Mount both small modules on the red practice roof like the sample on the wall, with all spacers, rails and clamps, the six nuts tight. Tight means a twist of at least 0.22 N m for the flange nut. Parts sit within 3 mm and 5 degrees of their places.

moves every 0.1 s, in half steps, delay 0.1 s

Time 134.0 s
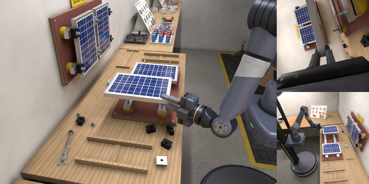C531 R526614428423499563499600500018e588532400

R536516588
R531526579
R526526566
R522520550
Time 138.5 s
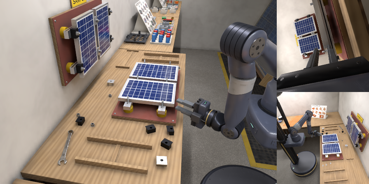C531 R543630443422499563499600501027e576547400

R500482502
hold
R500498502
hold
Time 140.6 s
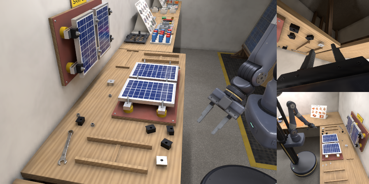C531 R561625391447581473572526435050e627503424

R539494423514494457500
R541494424513508454500
R538496429515522453500
R535496434516528457500
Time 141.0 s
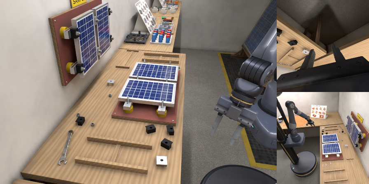C531 R569624375476596483577508437050e625504418

R532498445516526465500
R527498457516522473500
R518498471512514483500
R510500481506508490500
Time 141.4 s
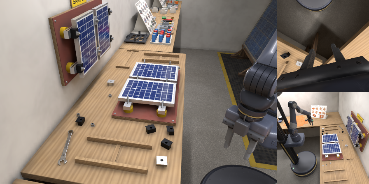C531 R575624364497600498565500424050e621508408

R504500493
R502500500500500500500
hold
R500500502500500500500
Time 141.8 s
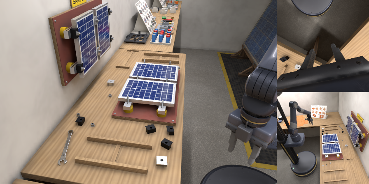C531 R576624362500600500563500423050e620509407

R500498502 B501500500
B508499500
B521498499
B535497498
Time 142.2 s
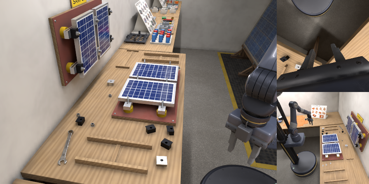C531 R574624363500600500563500423050e616509408

B545496498
B553495497
B559495497
R499500502 B561495497
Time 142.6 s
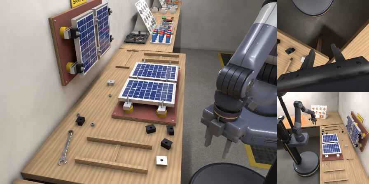C531 R553624369500600500563500422050e594509415

B558495497
B553495497
B544496498
B533497499
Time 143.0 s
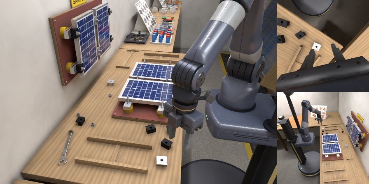C531 R528624377500600500562500422050e571509422

B521498499
B508499499
hold
hold
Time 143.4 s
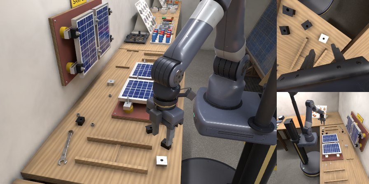C531 R521624380500600500562500421050e566509424

hold
hold
hold
hold
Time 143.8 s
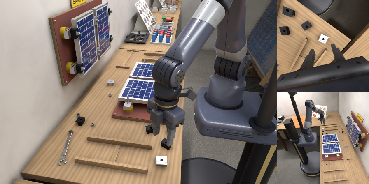C531 R521624380500600500562500421050e566509424

R501494502500498500500
R501492502500492500500
R501500502500482500500
R502512501500470500500
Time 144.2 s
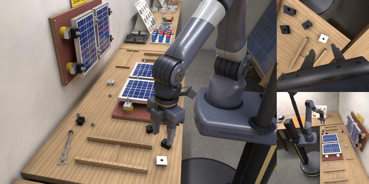C531 R521623380500600500567500426050e566508424

R502526499500456500500
R502536499500444500500
R502540499500440500500
R502542499501436502500
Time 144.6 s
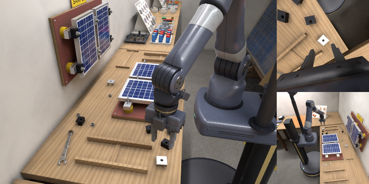C531 R521632379500600500593500463050e563511420

R500536500499444502500
R501528502498456501500
R501518502500470500500
R502510501500482500500
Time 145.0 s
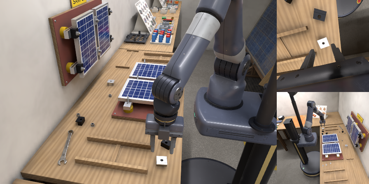C531 R521637379500600500600500491050e560514417

R502504501500490500500
hold
hold
R501508502
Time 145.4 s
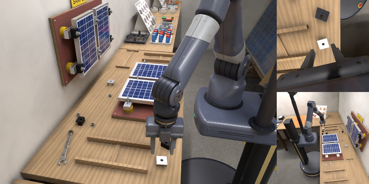C531 R521638379500600500600500495050e560514417

R502520501
R502536501
R502544501
R501538502
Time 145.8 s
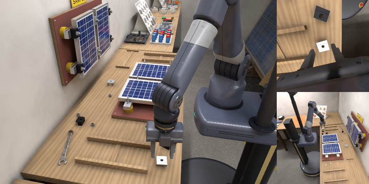C531 R522645379500600500600500495050e556517413

R501526502
R501512502
hold
hold
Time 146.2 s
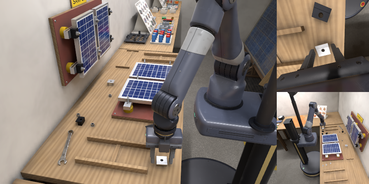C531 R522649379500600500600500495050e555519412

R502498501500500500478
hold
hold
hold
hold
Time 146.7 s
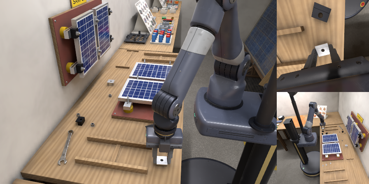C531 R522649379500600500600500495036e555519412

hold
R501496502
R501486502
R501472504
R501448512
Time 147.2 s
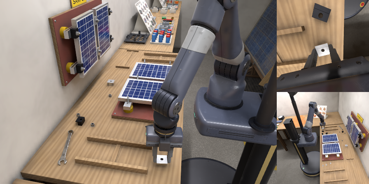C531 R522646379500600500600500495035e556518413

R505430526500502500500
R508428547
R510440570500502500500
R512458592500504500500
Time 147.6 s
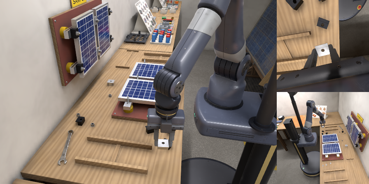C531 R523632389499600499600500494035e565509425

R514472610502504499500
R517478620502504499500
R516480624502504499500
R515482622500504500500
